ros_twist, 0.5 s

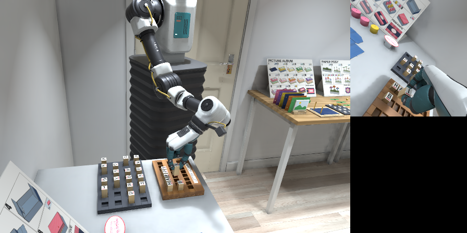R 483 -285 84, -1 -5 -100, -25 -97 5, 3, tips 15 34 124, 16 59 125, 7 45 63, -10 42 56, -22 41 51. Base. Camera 1031 -716 578, -73 55 -41, 57 82 7

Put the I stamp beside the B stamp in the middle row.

twist: {linear: {x: 0.010, y: 0.013, z: -0.053}, angular: {x: -0.01, y: 0.00, z: -0.12}}
gripper: {position: 0.000}
thumb: {thumb_x: 0.000, thumb_y: 0.000, thumb_z: 0.000}
index: {index_x: 0.000, index_y: 0.000, index_z: 0.000}
middle: {middle_x: 0.000, middle_y: 0.000, middle_z: 0.000}
ring: {ring_x: 0.000, ring_y: 0.000, ring_z: 0.000}
little: {little_x: 0.000, little_y: 0.000, little_z: 0.000}
cmd_vel: {linear: {x: 0.000, y: 0.000}, angular: {z: 0.000}}
